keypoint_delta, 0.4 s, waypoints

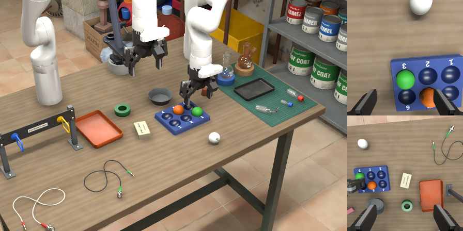R -72 817 1306, 0 100 0, -86 0 -52, 85. L 108 1013 1423, 0 100 0, -86 0 -52, 85. Camera 1096, 1 61 79, 100 -2 0

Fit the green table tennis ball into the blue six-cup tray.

R500500500 L499430500500500500500500500
